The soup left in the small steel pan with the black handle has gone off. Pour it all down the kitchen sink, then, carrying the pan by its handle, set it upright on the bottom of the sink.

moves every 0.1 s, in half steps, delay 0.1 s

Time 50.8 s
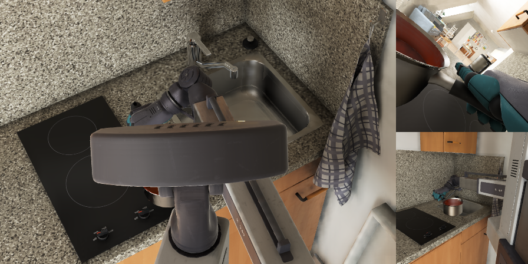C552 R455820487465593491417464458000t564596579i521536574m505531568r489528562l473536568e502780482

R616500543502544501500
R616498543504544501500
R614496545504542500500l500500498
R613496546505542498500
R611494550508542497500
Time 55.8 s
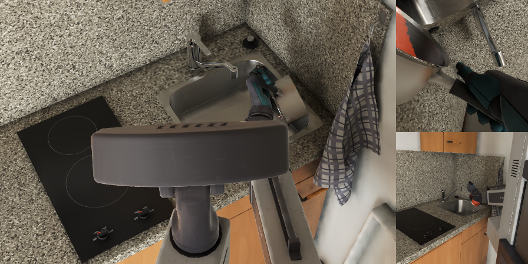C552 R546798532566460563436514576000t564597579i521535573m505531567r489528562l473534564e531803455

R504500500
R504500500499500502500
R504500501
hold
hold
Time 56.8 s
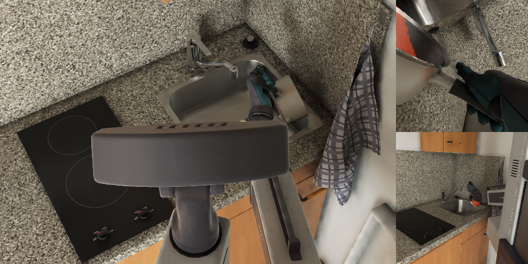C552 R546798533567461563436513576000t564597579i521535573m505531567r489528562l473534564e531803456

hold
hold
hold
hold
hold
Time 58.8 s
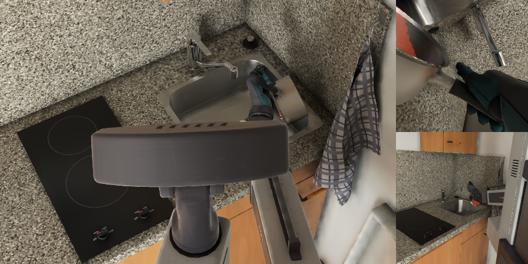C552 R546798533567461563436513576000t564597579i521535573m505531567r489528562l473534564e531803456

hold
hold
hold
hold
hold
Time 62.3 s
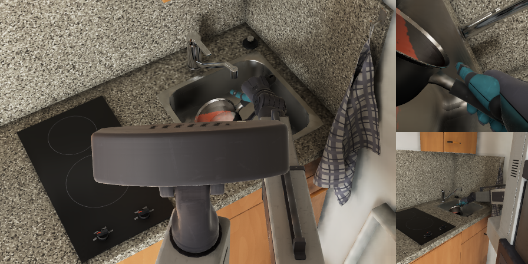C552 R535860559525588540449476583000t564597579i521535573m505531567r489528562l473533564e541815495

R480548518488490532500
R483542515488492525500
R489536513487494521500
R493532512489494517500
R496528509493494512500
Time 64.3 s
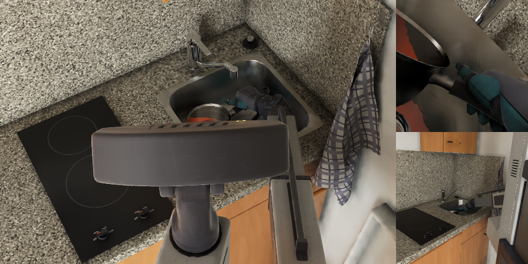C552 R526883567488596527449471581000t564597579i521535573m505531567r489528562l473533564e548832510

R503504499
R502506501
R502508501
R503510499
R503510499l500500498
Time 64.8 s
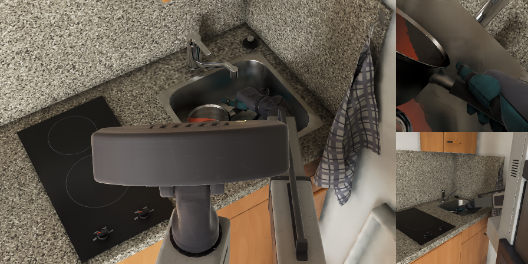C552 R526884567488596527449471581000t564597579i521535573m505531567r489528562l473533564e548834510

R502496501
R500492500497500501500
hold
Rl500500498
hold
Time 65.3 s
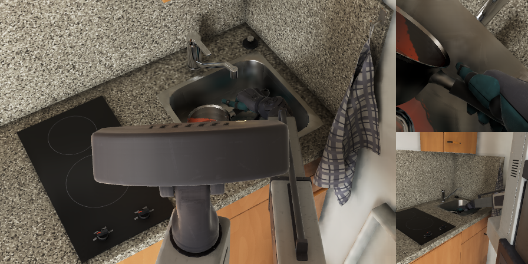C552 R526885567487596526449471581000t564597579i521535573m505531567r489528562l473533563e548834510

hold
R503500499500500500500m500501495r500501496
R503502499i500505510m500505513r500504514l499503509
R502502501i501528531m500529540r499526540l497523528
R502502501i502549535m500554546r497555547l494540532
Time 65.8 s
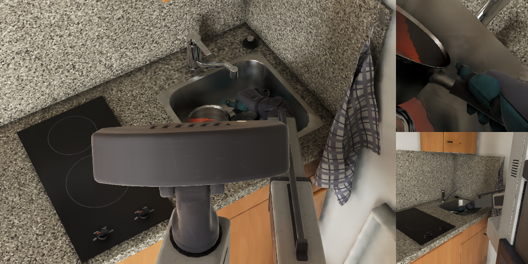C552 R526885566488596527449471581000t564596579i521536575m505531569r489528564l473533564e548835510

Ri502546524m500550534r497554534l495539522
R503504499i501527507r498533512
Ri501512501m500516503r499513501
Rm500510500r500505500l499503500
R502492501500502500500
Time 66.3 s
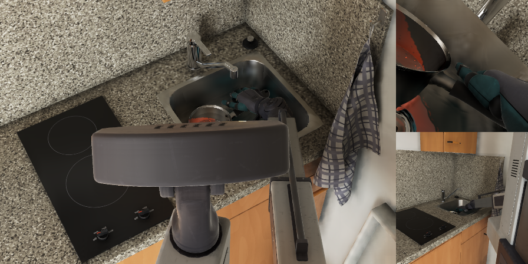C552 R526886566488596526449471581000t564596580i523586609m505586616r486583611l468575596e548835510

R500480500
R501458496500502500500
R506438490502502501500
R511424478504502500500
R514416469508500501500
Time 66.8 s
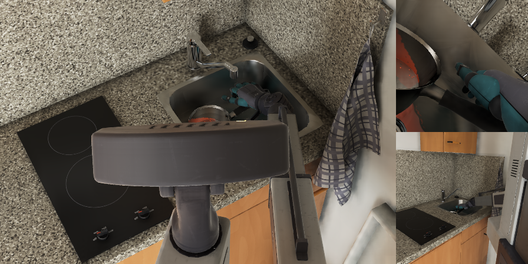C552 R526877566488596527450471582000t564596580i524588610m505593616r486587611l467576596e548828508

R518420455513498501500
R523426442514498501500
R525432437514500501500
R527434437514500501500
R524442445513498501500
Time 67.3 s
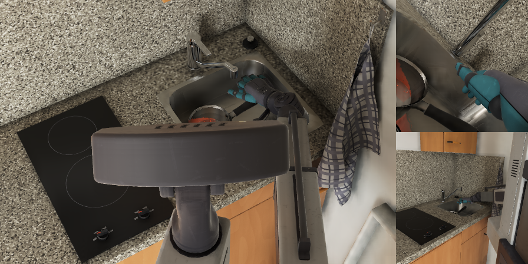C552 R531856553488592538450462578000t564596580i524588610m505593616r486587611l467576596e552812491

R521452452510498502500
R515468467507500503500
R509480482504500501500
R505492493
R503498499
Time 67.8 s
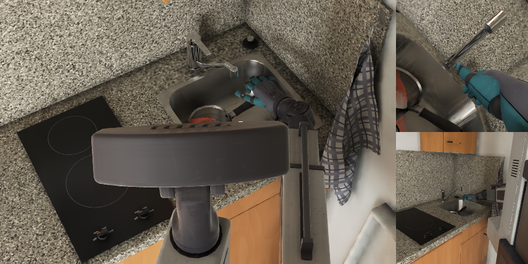C552 R535844542487588546450454574000t564596580i524588610m505593616r486587611l467576596e556805477

hold
hold
hold
hold
hold
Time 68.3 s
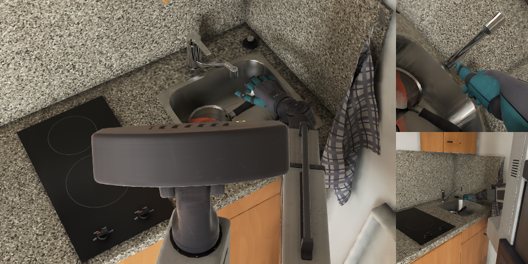C552 R535844542487588545450455574000t564596580i524588610m505593616r486587611l467576596e556805477

R504502501
hold
R502500501
hold
hold
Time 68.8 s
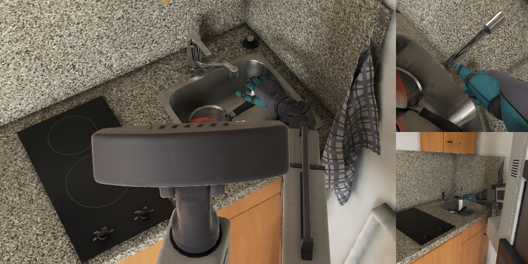C552 R535844542487588545450455574000t564596580i524588610m505593616r486587611l467576596e556805477

hold
hold
hold
hold
hold
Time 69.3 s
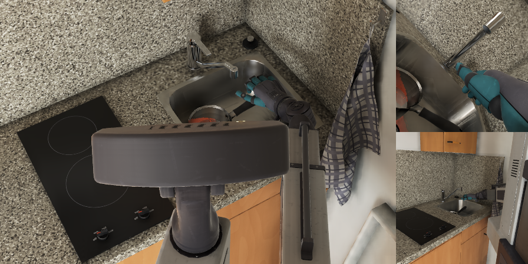C552 R535844542487588545450455574000t564596580i524588610m505593616r486587611l467576596e556805477

hold
hold
hold
hold
hold
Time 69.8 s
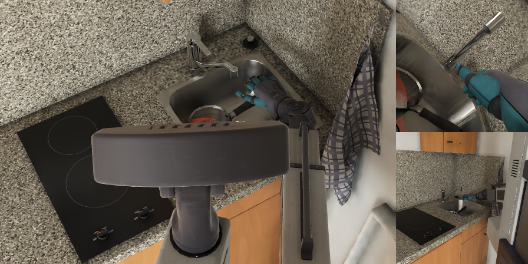C552 R535844542487588545450455574000t564596580i524588610m505593616r486587611l467576596e556805477

hold
hold
hold
hold
hold
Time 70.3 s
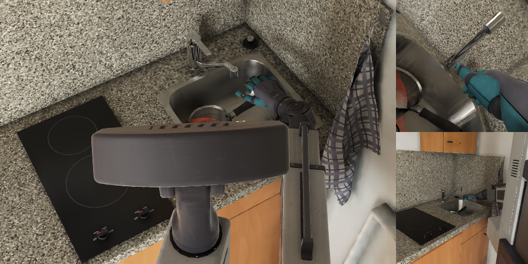C552 R535844542487588545450455574000t564596580i524588610m505593616r486587611l467576596e556805477

done
